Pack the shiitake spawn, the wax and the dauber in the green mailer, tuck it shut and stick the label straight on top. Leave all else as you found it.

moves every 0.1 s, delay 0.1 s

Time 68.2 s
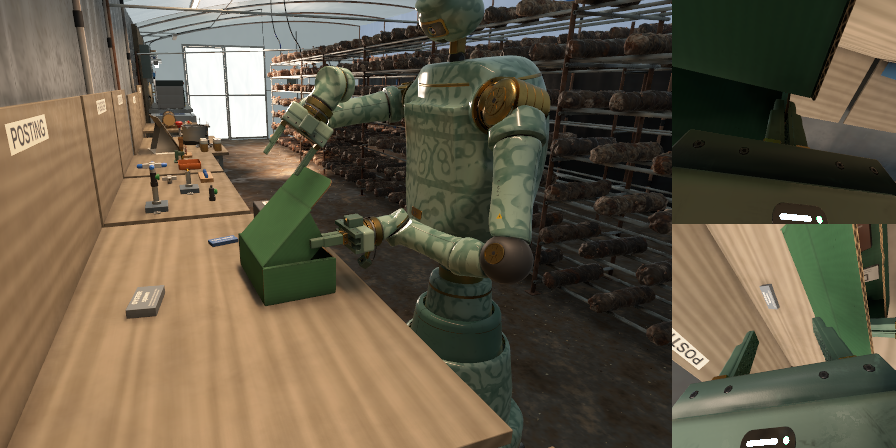C518 R471543500445580476580559511072e484523580 L485582477408503460540502408002e579577441

R524504484510494498500
R524511491505497499500
R523516498502499499500
R519520503e502511498
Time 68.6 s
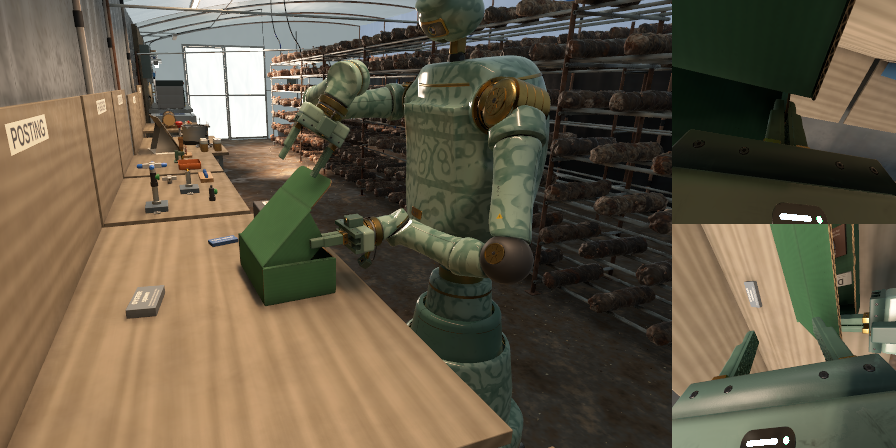C518 R481544493449585484581553526072e487516569 L485582477408503460540502408002e579577441

R516523504500500498500
R512525503
R508526502500500498500
R505526501500500498500
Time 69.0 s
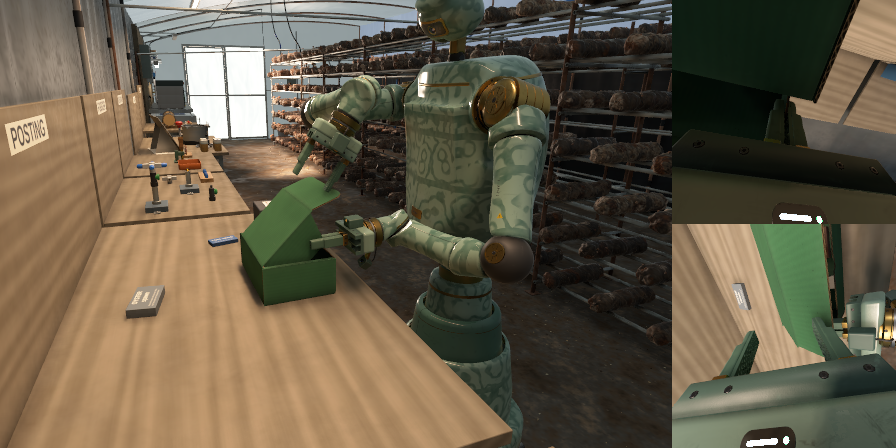C518 R487553494450585485581552526072e488521569 L485583477408503461539502408003e580577441

R503524501500500498500
R501515500
R501506500 L499498500
hold
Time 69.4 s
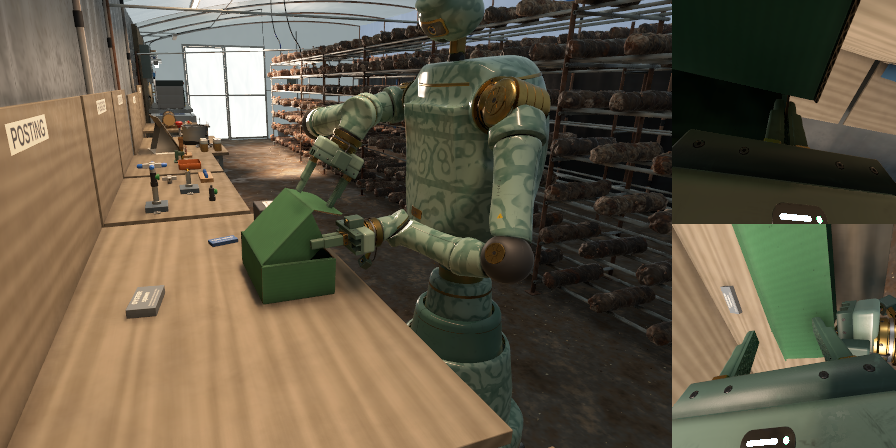C518 R488562494452586485582551526072e488527569 L486583477408503461539503408003e580577441

hold
L514498506500499500511
L527498509500498500500
L532500500501499498500
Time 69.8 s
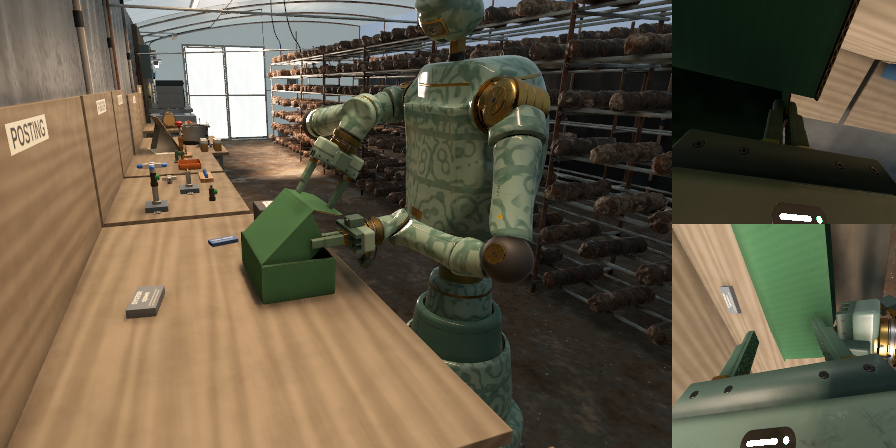C518 R489562494452587485582550526072e489527569 L487582478408503460540503408014e581578442

R499501500500500500500 L527501485503500496500e521490481
R499501500 L513502475507502493500
L498503474510505490500
L486503480511506488500
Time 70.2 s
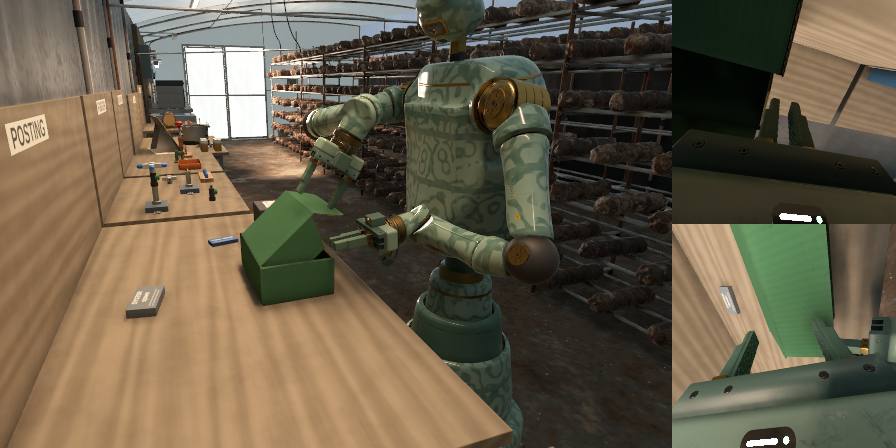C518 R489562494453587485583550526072e489527569 L498583474408511461539505408014e589574435

L481504487512506487500
L478504490512506487500
L478503492512507488500e485479481
L479503492512507488500e484477482
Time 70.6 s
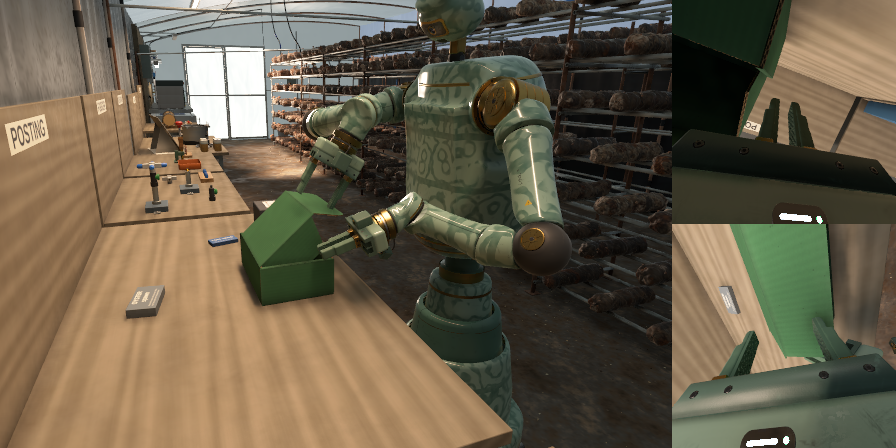C518 R489562494453587485583550526072e489527569 L490584467409533474533515407014e587566426

L479503491512506487500e485477484
L479503492512506487500e485478486
L480503492512506488500e485478487
L480503492512506488500
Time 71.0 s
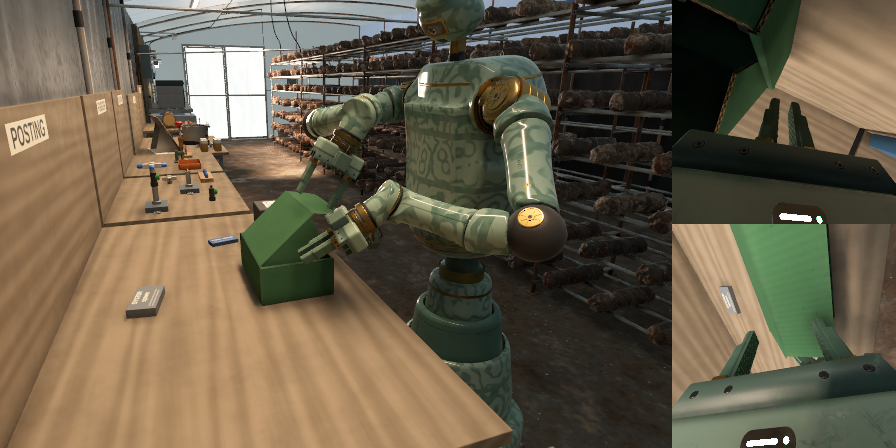C518 R489562494453587485583550526072e489527569 L481585463416553490527526407014e580556419

L480503492512507487500
L480502492513507487500
L481502492513506487500
L481502493512506487500
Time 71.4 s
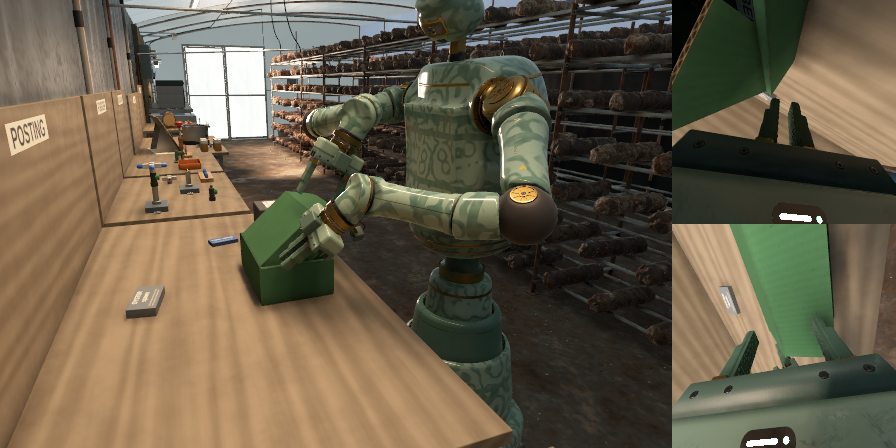C518 R489562494453587485583550526072e489527569 L472587460426567509524538411014e573548415

L480501495512507488500
L482503499512506488500
L483504503513506487500
L484506508513507487500
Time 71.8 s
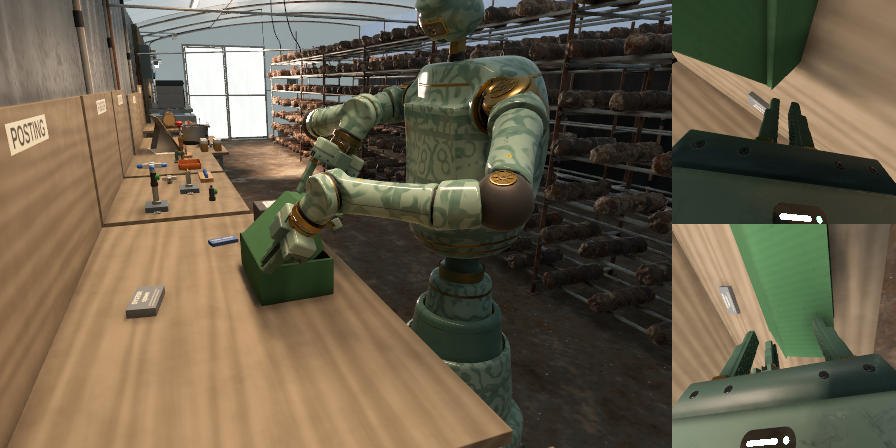C518 R489562494453587485583550526072e488527569 L463588457441576528524549416014e563543416

L485508514512507488500
L486511521512506488500
L487512526512506488500
L488513527511506488500
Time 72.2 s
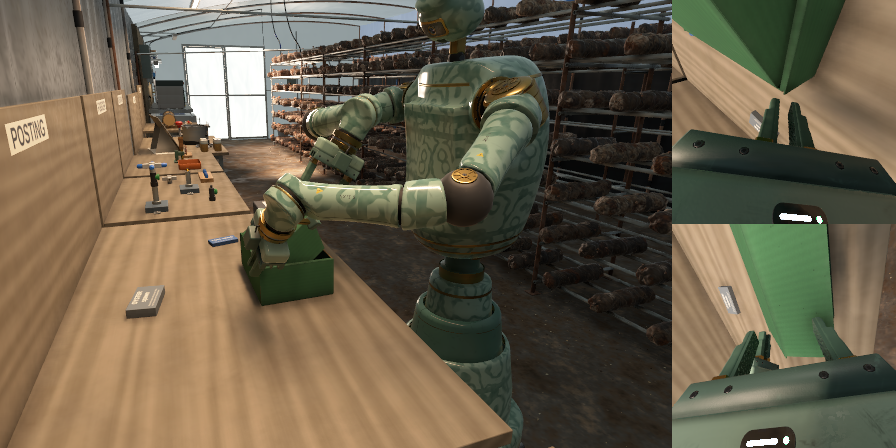C518 R489562494453587485583550526072e488527569 L456591463460578548526559424014e550544424

L489512527510505489500
L493509522508503492500
R499501501 L497506517505502495500
R496506503500498499500 L502505514
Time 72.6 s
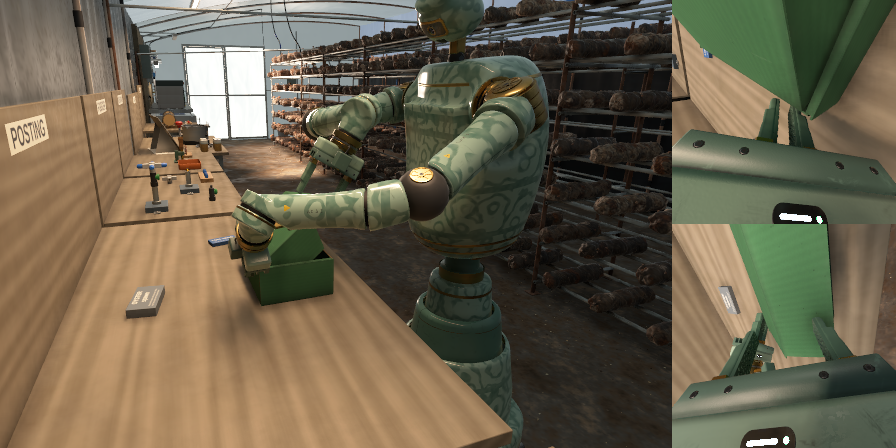C518 R489562494453587485583550526072e488527569 L452596474476575562530566432014e537546438

R493512505501496498500e501518510 L503504512
R491515505501497498500 L503503507500500500500
R492517503501498498500
R492518501501499498500 L502500501
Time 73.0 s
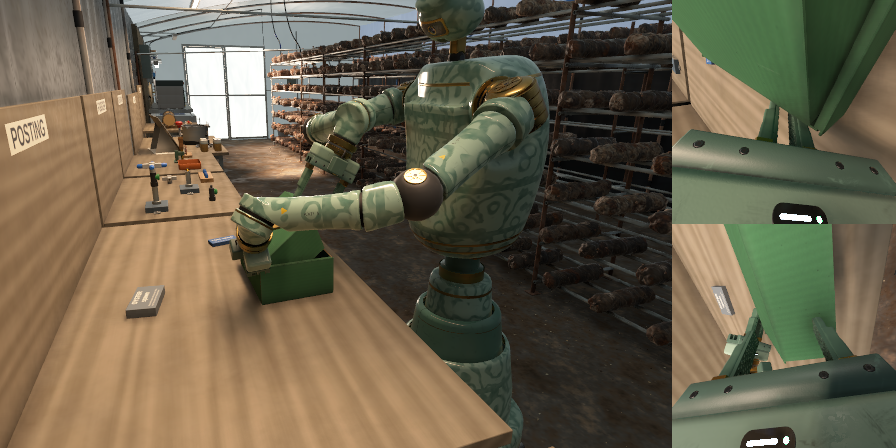C518 R487567496456588484583547530073e489533572 L452598479478574563531567432013e536547440

R492518499501499498500
R491517498501500498500
R490516498501500499500
R489514497501500500500
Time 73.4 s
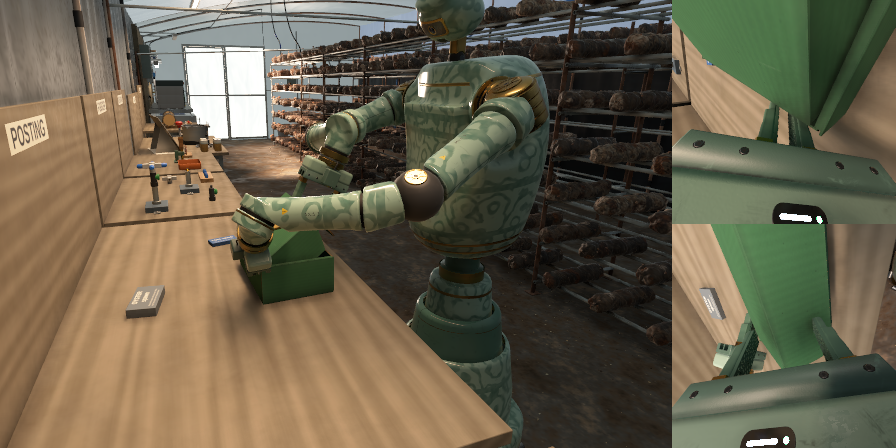C518 R484574495461591485585542532073e490538573 L452598479478574564531567432014e536547440

R489512497501500499500
R492507498
R496502499
hold
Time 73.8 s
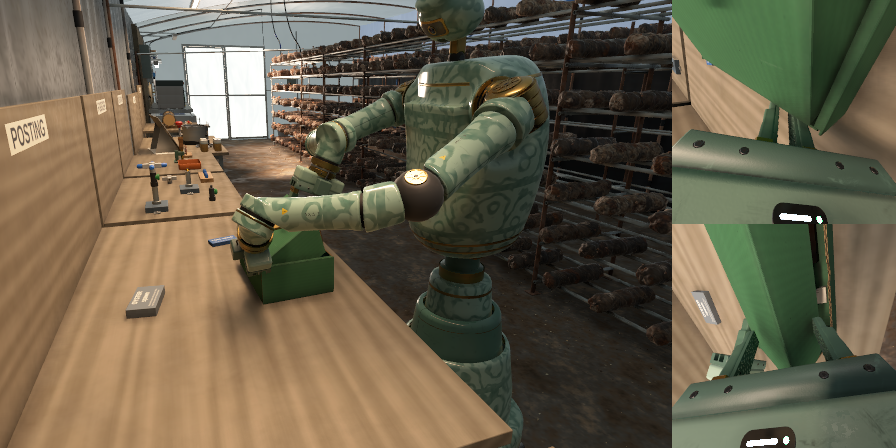C518 R480579494463592486586540533073e491540573 L452598479478574564531567432013e536547439

hold
R499505504500499500500
R498510508500497500500
R500513509500497500500
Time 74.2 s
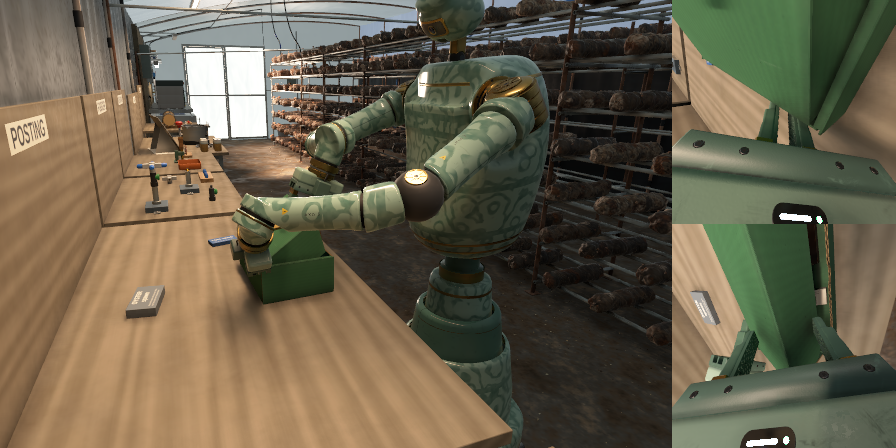C518 R480580495464592485586539534073e491541574 L453598479478574563531567432014e536547440

R502513507501498500500
R504512505502499497497
R504510504502500495500
R504508503503501492500
